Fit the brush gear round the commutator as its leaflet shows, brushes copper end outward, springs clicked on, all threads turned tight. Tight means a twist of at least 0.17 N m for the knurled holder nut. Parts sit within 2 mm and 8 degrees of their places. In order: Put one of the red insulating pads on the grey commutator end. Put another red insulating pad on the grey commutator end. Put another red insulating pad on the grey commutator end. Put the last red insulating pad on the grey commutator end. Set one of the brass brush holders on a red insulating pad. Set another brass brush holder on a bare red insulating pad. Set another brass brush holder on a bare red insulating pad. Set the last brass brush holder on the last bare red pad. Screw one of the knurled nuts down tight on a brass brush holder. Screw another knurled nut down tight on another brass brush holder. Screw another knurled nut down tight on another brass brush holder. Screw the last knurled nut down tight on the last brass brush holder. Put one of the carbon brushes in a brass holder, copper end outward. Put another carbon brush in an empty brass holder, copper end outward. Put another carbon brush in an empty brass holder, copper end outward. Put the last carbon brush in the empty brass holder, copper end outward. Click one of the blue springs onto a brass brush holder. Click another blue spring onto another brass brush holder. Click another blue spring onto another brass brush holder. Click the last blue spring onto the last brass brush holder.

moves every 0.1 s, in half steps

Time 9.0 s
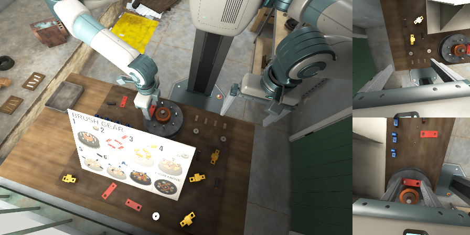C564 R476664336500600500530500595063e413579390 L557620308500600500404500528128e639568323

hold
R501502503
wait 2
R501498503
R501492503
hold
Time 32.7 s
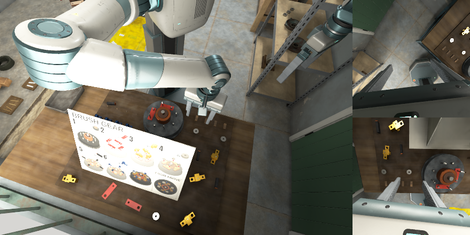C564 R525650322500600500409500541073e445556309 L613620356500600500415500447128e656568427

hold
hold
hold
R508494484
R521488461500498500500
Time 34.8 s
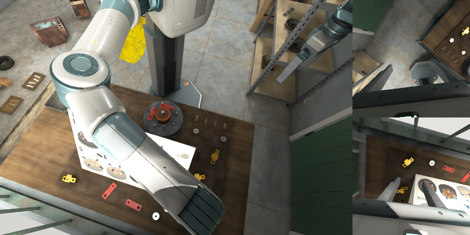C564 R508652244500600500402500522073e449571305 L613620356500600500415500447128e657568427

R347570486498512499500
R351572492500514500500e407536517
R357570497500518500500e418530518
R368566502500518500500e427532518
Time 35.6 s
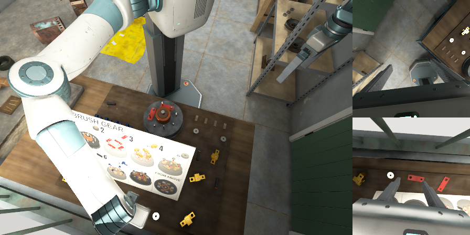C564 R465674242500600500408500538073e421581311 L613620356500600500415500447128e657568427

R473510505
hold
hold
R501496503
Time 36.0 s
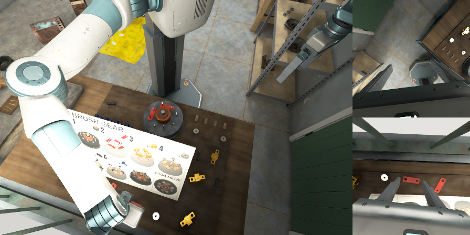C564 R462675242500600500408500540073e419581312 L613620356500600500415500447128e657568427

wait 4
R503496504
R505496504
hold
hold
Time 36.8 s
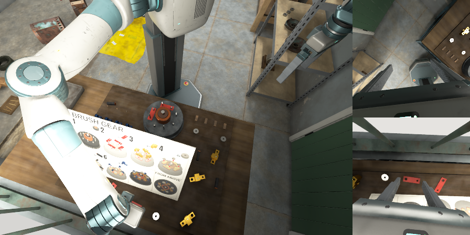C564 R462675242500600500408500540073e419581312 L613620356500600500415500447128e657568427

hold
R498508504
R498520504499502502500
R498530504
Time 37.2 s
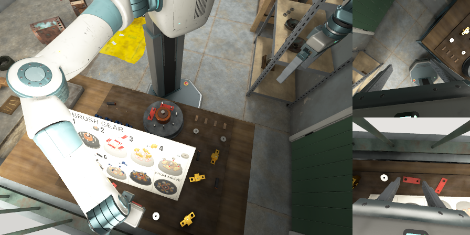C564 R462677242500600500408500540073e420582312 L613620356500600500415500447128e657568427

R498532504
R498528504
R501520503
hold
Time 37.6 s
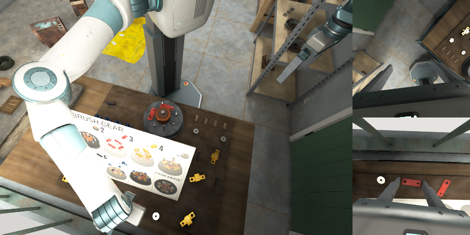C564 R462682242500600500409500540073e421584311 L613620356500600500415500447128e657568427

hold
hold
hold
R498496504500500500460
R498496504500500500460
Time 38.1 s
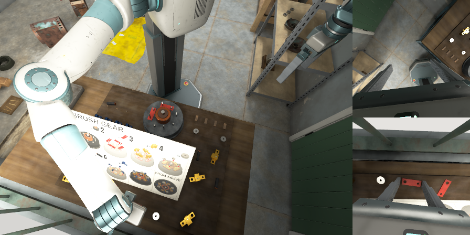C564 R462683242500600500409500540063e421585311 L613620356500600500415500447128e657568427

R501496503500500500460
R501496503500500500490
R501486503500500500490
R500466504500500500490
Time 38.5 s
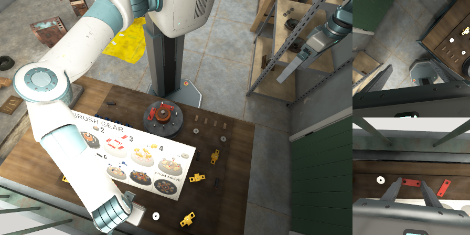C564 R462682242500600500409500540063e421585311 L613620356500600500415500447128e657568427

R505434509500504500500
R512400521500510500500
R521370535500516500500
R526354546500520500500e476432517
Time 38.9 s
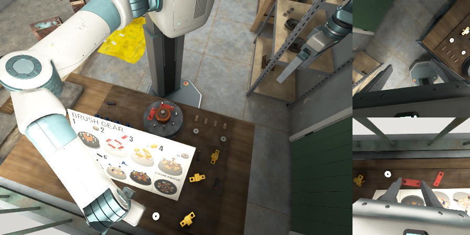C564 R464669244500600499411500545063e417578313 L613620356500600500415500447128e657568427

R530348552502522501500
R531348560502524501500
R533348565502524501500
R534352572502524501500
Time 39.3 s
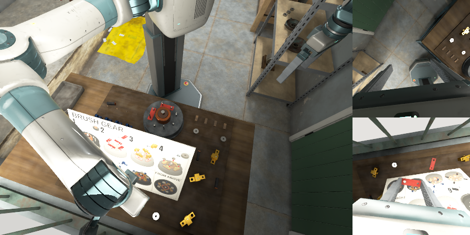C564 R469641254500600499418500557063e412567317 L613620356500600500415500447128e656568427

R535354579503524499500e490440520
R538360587503524499500
R540366595503524499500
R544376606502526501500
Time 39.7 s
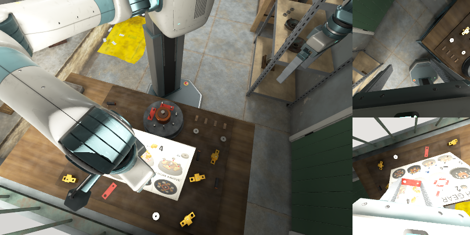C564 R475618268500600499427501568063e408558321 L613620356500600500415500447128e656568427

R547392618502528501500
R550410631502532501500
R553440642502538501500e501458516
R556474650503544499500e505462513
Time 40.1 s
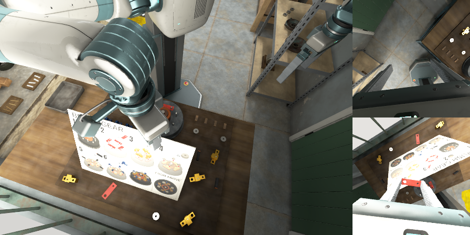C564 R483605286500600499439501579063e407551325 L613620356500600500415500447128e656568427

R557516648503548499500
R554556640504554500500
R551588625504558500500
R545614609503560499500e528508480
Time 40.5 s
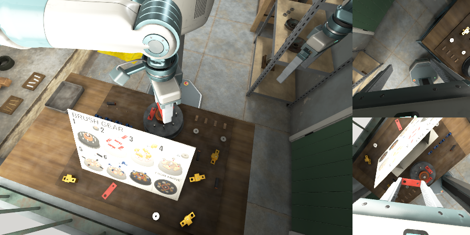C564 R492613311499600499469501595063e409548325 L613620356500600500415500447128e656568427

R542630592503562499500e535514473
R538642578502564496500e544522468
R534644563502562496500e551530463
R530642552501560498500e554542457
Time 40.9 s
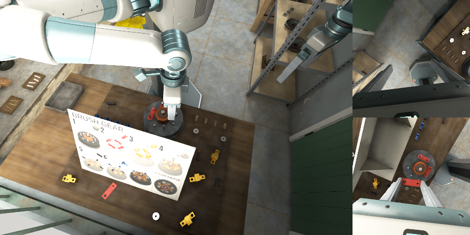C564 R498634322499600499500501600063e415550320 L613620356500600500415500447128e656568427

R525630541501552498500e548562457
R519612529501542498500e539568461
R513588520501528498500e527556471
R505562512501516498500
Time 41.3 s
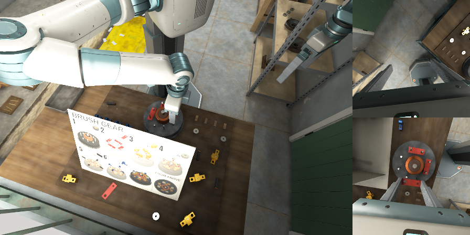C564 R502655328499600501527500596063e422560314 L613620356500600500415500447128e656568427

R503540508
hold
hold
hold
hold
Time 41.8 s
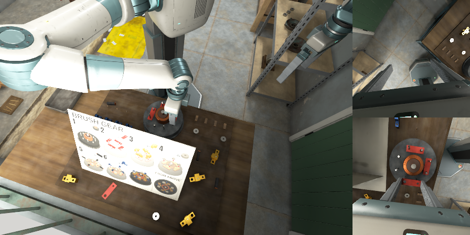C564 R502659328500600501529499596063e423563313 L613620356500600500415500447128e656568427

hold
R499498502
hold
R497500501
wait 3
R501500503
R502502501
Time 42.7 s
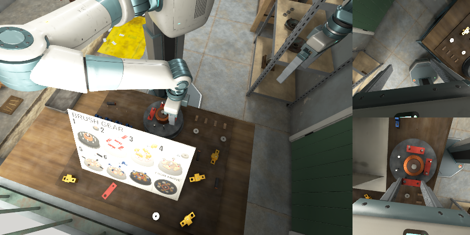C564 R501659328500600501529499596063e423563313 L613620356500600500415500447128e656568427

R502506501
R501508503
R499512502
R498516504
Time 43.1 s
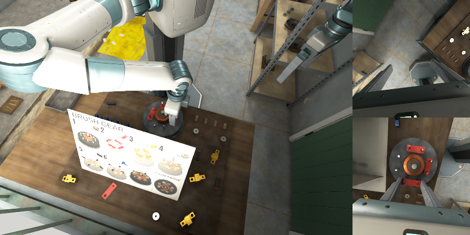C564 R502660328500600501529499596063e424564313 L613620356500600500415500447128e656568427

R499518502
R499516502
R499514502
R501512503
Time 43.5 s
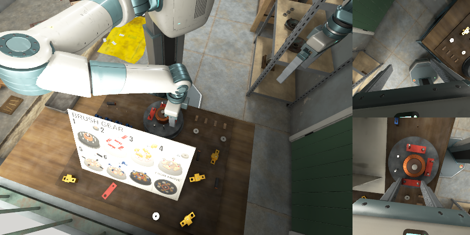C564 R502664328500600501529499596063e424566312 L613620356500600500415500447128e656568427

R501508503
hold
hold
hold
R498508504
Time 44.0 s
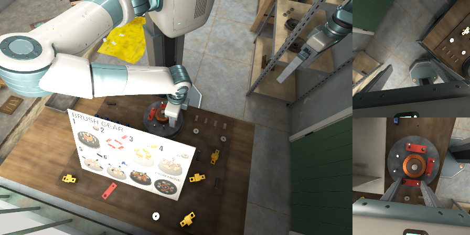C564 R502665328500600501529499596063e425566312 L613620356500600500415500447128e656568427

R498518504e504520495
R498524504e503532495
R499524502498502499500e498534495
R499518502
